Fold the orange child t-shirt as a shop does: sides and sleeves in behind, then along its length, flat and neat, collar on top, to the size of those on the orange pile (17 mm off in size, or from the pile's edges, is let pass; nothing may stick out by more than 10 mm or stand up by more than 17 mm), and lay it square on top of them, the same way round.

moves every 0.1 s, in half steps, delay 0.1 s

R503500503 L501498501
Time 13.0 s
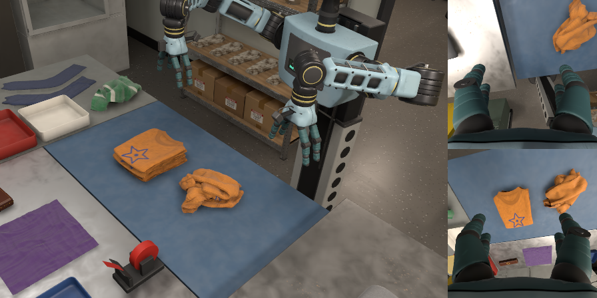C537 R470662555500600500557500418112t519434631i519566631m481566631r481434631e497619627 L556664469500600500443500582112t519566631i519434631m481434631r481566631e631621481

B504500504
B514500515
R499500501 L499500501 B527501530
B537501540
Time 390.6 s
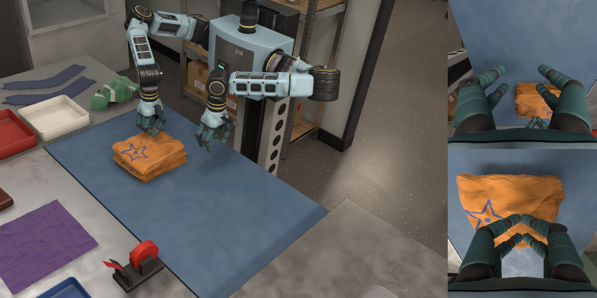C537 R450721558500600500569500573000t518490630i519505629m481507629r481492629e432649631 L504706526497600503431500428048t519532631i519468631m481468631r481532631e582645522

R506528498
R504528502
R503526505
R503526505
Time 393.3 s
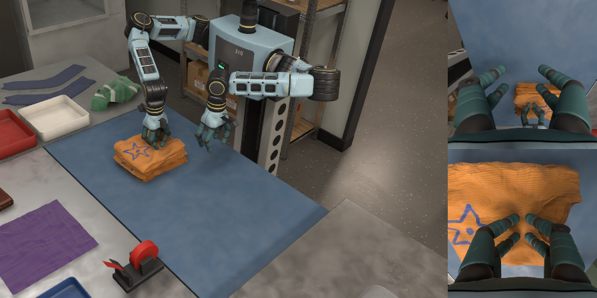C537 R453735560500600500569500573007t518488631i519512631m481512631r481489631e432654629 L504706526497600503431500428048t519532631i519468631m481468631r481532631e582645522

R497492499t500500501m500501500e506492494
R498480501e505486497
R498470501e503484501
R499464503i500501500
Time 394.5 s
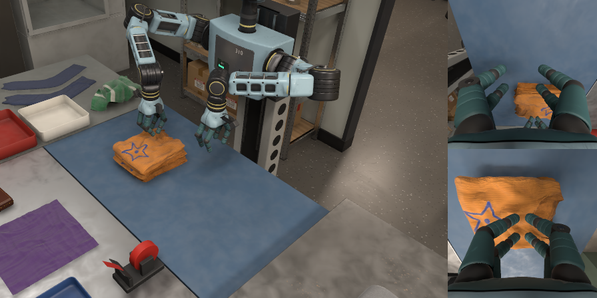C537 R449719561500600500569500573008t518488631i519512631m481512631r481488631e431647633 L504706526497600503431500428048t519532631i519468631m481468631r481532631e582645522

R450462522t500498500i500502500m500502500r500498500
R442468525
R435472529
R433478528m500501500r500499500
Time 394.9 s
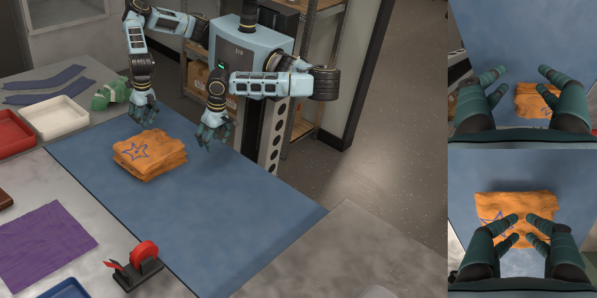C537 R441713564500600500569500573012t518486631i519514632m481514631r481486631e429645639 L504706526497600503431500428048t519532631i519468631m481468631r481532631e582645522

R435484529
R444490524
R456494521
R471498514
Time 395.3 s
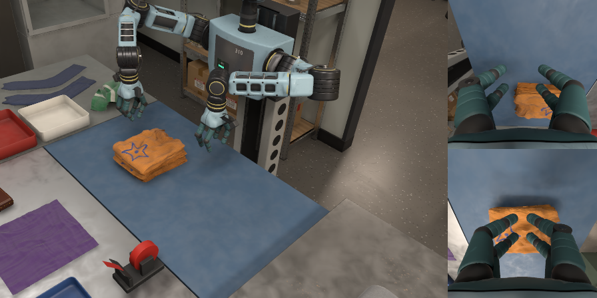C537 R431710568501600500569500573013t518486631i519514632m481514631r481486631e426645644 L504706526497600503431500428048t519532631i519468631m481468631r481532631e582645522

hold
hold
R499498503
hold
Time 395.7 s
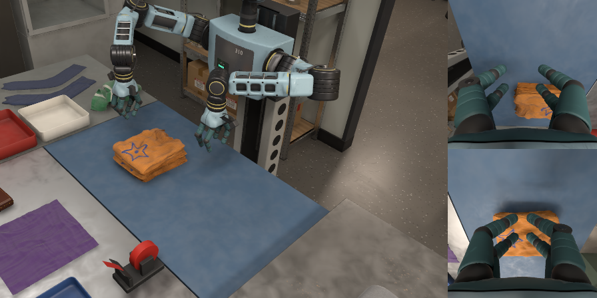C537 R427710570500600500569500573013t518486631i519514632m481514631r481486631e425646646 L504706526497600503431500428048t519532631i519468631m481468631r481532631e582645522

hold
R503502498500502500500t500497500i500503500m500503500r500497500
R506508494500504500500t500494500i500505500m500505500r500495500
R508512490m500505500r500495500
R507512489500504500500t500495500i500505500m500505500r500495500
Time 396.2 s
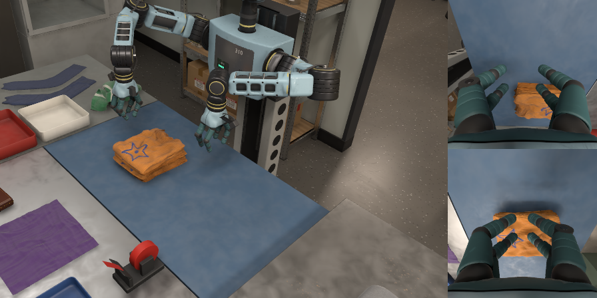C537 R427710569500600500570500572019t518482631i519517632m481517631r481483631e425646645 L504706526497600503431500428048t519532631i519468631m481468631r481532631e582645522

R507510489500504500500t500497500i500504500m500504500r500496500
R507510489500506500500t500495500i500506500m500505500r500495500
R508512490m500504500r500496500
R508512490498504501500t500495500i500505500m500505500r500495500
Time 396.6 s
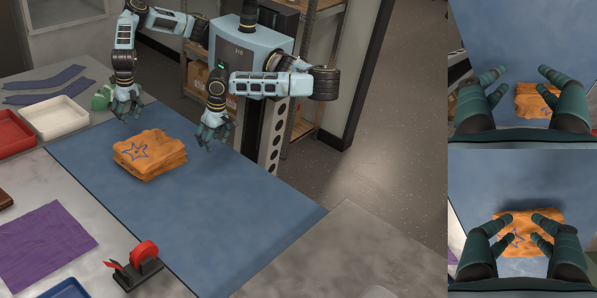C537 R428712567501600500572499570030t518477631i519523632m481522631r481478631e426647643 L504706526497600503431500428048t519532631i519468631m481468631r481532631e582645522

R508512490498504501500r500496500
R507512489498506501500t500496500i500505500m500505500r500495500
R507512489t500497500r500496500
R507510489500504500500t500495500i500505500m500505500r500495500
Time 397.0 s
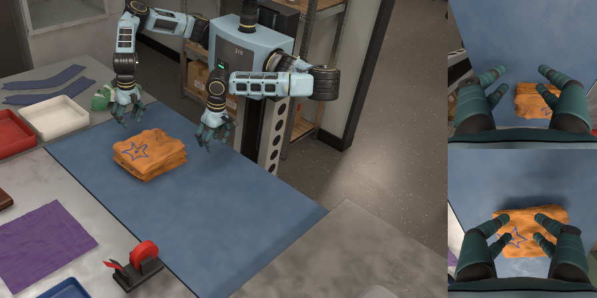C537 R429715564500600500573500568039t518472631i519527632m481527631r481473631e427648641 L504706526497600503431500428048t519532631i519468631m481468631r481532631e582645522

R507510489500504500500
R507510489500506500500t500495500i500505500m500505500r500495500
R508512490m500504500
R508512490500504500500t500495500i500505500m500506500r500495500
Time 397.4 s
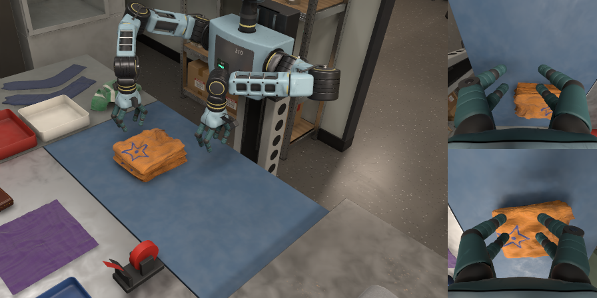C537 R430717562500600500575500566049t518467631i519532632m481532631r481468631e428649638 L504706526497600503431500428048t519532631i519468631m481468631r481532631e582645522

R508512490500504500500r500496500
R507512489500506500500t500495500i500506500m500506500r500494500
R507512489
R507512489498504501500t500495500i500506500m500505500r500495500
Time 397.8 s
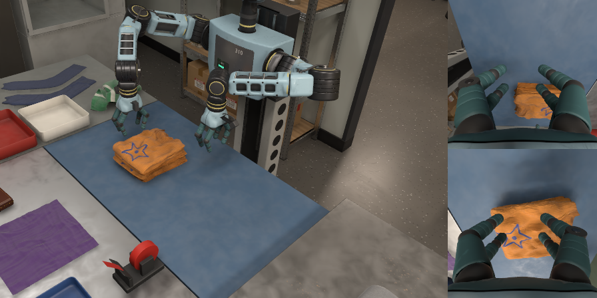C537 R432719560500600500577499564059t518462631i519537632m481537631r481463631e429650636 L504706526497600503431500428048t519532631i519468631m481468631r481532631e582645522

R508512490498504501500r500496500
R508510490498504501500t500495500i500505500m500505500r500495500
R508510490500506500500
R505512490
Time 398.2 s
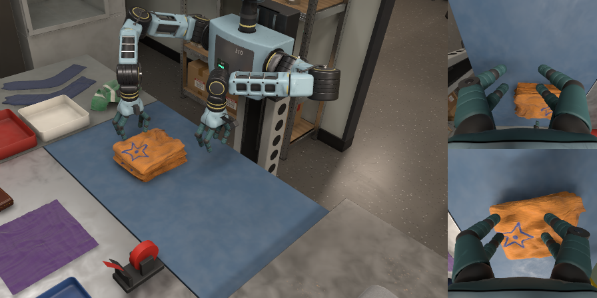C537 R433721558500600500578500562069t518457631i519542632m481542631r481458631e430651633 L504706526497600503431500428048t519532631i519468631m481468631r481532631e582645522

R505520492
R503526498
R501532502
R500534504
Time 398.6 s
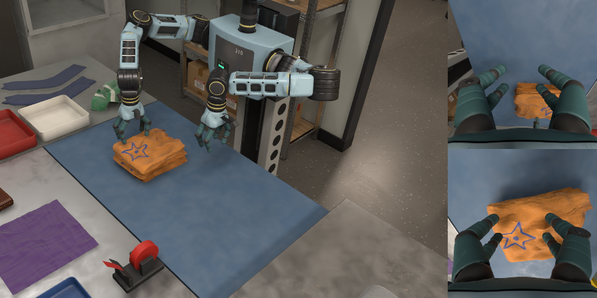C537 R433724556500600500579500561072t518456631i519544632m481544631r481457631e430653631 L504706526497600503431500428048t519532631i519468631m481468631r481532631e582645522

R499534503e503512493
R501532502
R501528502
R502526503
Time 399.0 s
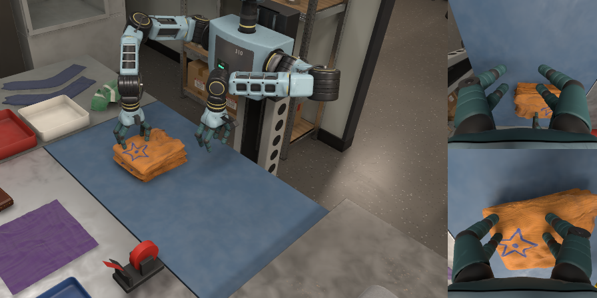C537 R433730556500600500579500561072t518456631i519544632m481544631r481456631e431655630 L504706526497600503431500428048t519532631i519468631m481468631r481532631e582645522

R502522503
R499518503
R499514503
R499512503
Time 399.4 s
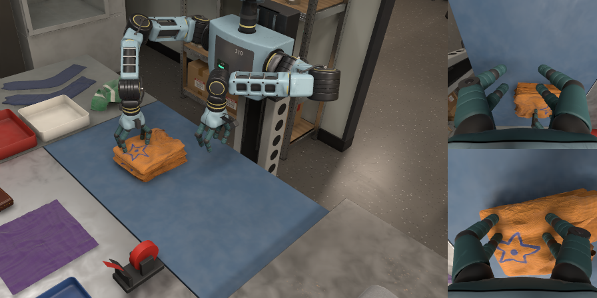C537 R433734556500600500579500561072t518456631i519544632m481544631r481456631e431656630 L504706526497600503431500428048t519532631i519468631m481468631r481532631e582645522

R501510502i500501499
Rm500501499r500499500
hold
hold
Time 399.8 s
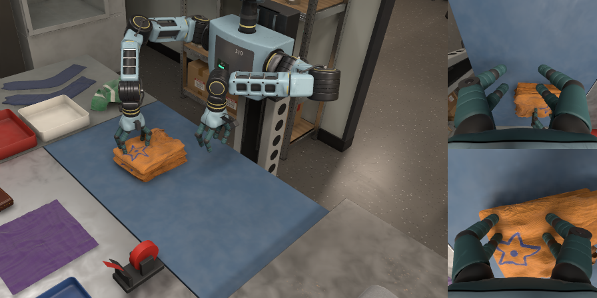C537 R433735556500600500579500561072t518456631i519544631m481544631r481456631e431657629 L504706526497600503431500428048t519532631i519468631m481468631r481532631e582645522

Rt501500500
hold
hold
Rm500500501
Rt500501500
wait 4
Rt499500499
Rm500501500r500499499
Rt499500500i500500501
hold
R500504504r500499500
R500506504
hold
R499506503t500499500
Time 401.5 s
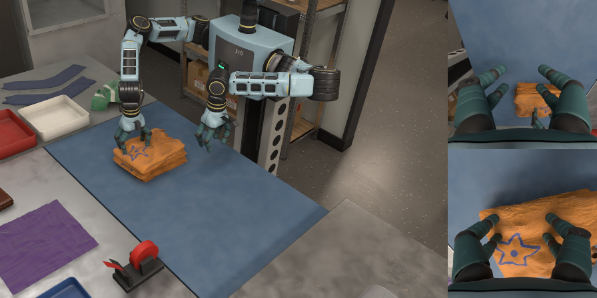C537 R433735556500600500579500561071t518456631i519544632m481544631r481456630e431657630 L504706526497600503431500428048t519532631i519468631m481468631r481532631e582645522

Rr500499501
R499502503i500501500
R501496502t501500500i500501499
R501486502
R501476502
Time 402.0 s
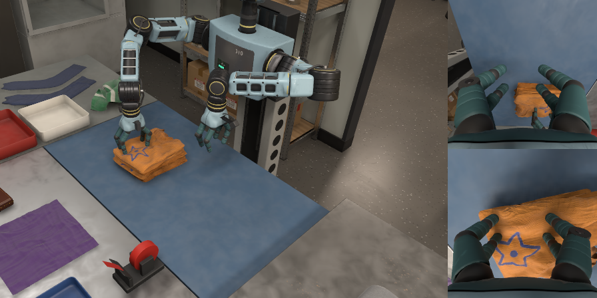C537 R433735556500600500580500561072t518456631i519544631m481544631r481455631e431657630 L504706526497600503431500428048t519532631i519468631m481468631r481532631e582645522

R499464503
R500452504r500501500
R500450504
R501462502m500499500
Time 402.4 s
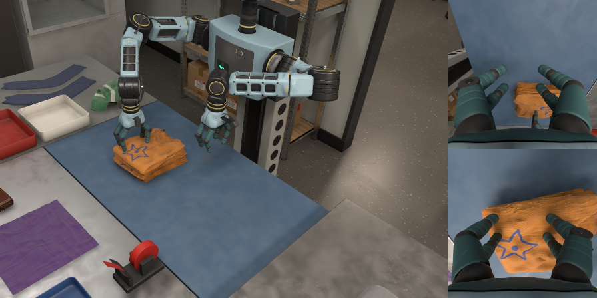C537 R433730556500600500579500561073t519456631i519545631m481544631r481455631e430655630 L504706526497600503431500428048t519532631i519468631m481468631r481532631e582645522

Ri500499500
hold
hold
hold
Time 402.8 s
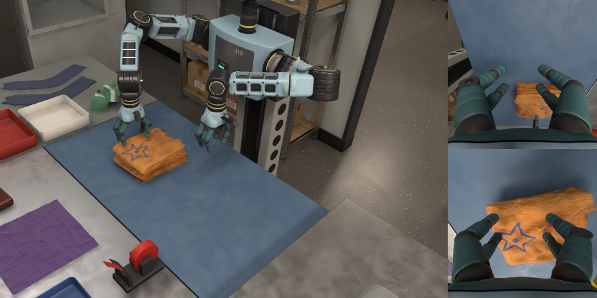C537 R433726556500600500579500561072t519456631i519544631m481544631r481456631e431653631 L504706526497600503431500428048t519532631i519468631m481468631r481532631e582645522

R499494506i500500501m500501500 L504498502t500501500i500499500m500499499r500501499
R498486508t500499500i500501500r500499500 L508496502t500504500i500496500m500496499r500504499
R497476514 L514494500m500496500r500504500
R496466519t500498500i500502500m500502500r500498500 L520492502t500506500i500494500m500494500r500506500
